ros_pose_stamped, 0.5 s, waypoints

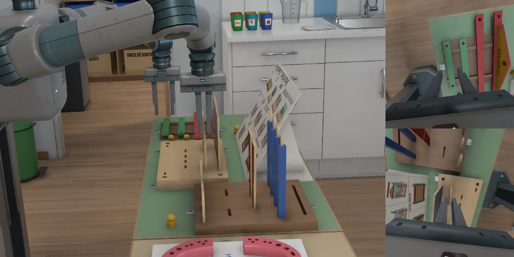R 542 -41 128, 0 1 -100, -100 1 0, 12. L 408 412 54, 0 0 -100, 100 0 0, 46. Base. Camera 501 -1658 660, 0 95 -31, 100 -2 -4
right_pose: {position: {x: 0.5419, y: -0.0410, z: 0.1278}, orientation: {x: -0.705, y: 0.709, z: 0.002, w: 0.004}}
right_gripper: {position: 0.0121}
left_pose: {position: {x: 0.4082, y: 0.4116, z: 0.0543}, orientation: {x: -0.708, y: -0.706, z: -0.001, w: 0.000}}
left_gripper: {position: 0.0461}
base: {forward: 0.0000, left: 0.0000, turn_left: 0.000}

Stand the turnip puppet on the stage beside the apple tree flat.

right_pose: {position: {x: 0.5347, y: -0.1392, z: 0.1441}, orientation: {x: -0.705, y: 0.709, z: 0.002, w: 0.002}}
right_gripper: {position: 0.0215}
left_pose: {position: {x: 0.4084, y: 0.4112, z: 0.0546}, orientation: {x: -0.708, y: -0.706, z: -0.001, w: 0.000}}
base: {forward: -0.0001, left: -0.0001, turn_left: 0.000}
